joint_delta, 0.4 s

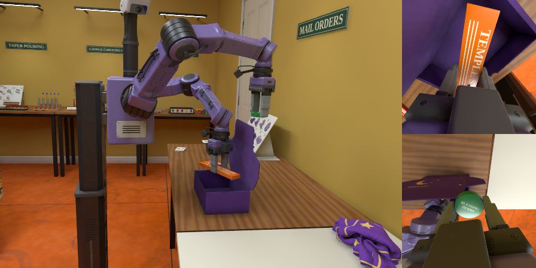R joints 160 45 28 98 -16 -103 54, 480 -319 1179, 0 0 -100, 6 -100 0, 55. L joints 103 -17 68 74 -46 -82 40, 389 -178 931, -1 0 -100, -93 -37 1, 42. Torso joints 785. Base. Camera 3 -1314 1306, 25 95 -19, 97 -25 4

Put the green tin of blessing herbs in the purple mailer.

R499500500499500500499495 L468482476467478522484496 B500500500
